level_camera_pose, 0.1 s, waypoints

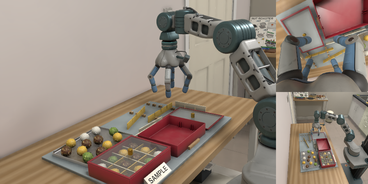R 110 362 1157, 0 100 0, -98 0 21, 97, tips 0 -56 157, 60 0 158, 0 60 158, -60 0 158. Base. Camera 520, -1 30 95, 100 5 0
R528590539500600500402500521097t500500500i500500500m500500500r500500500 B500500500

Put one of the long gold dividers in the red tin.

R524598550500600500427500568061t500520500i481500500m500481500r519500500
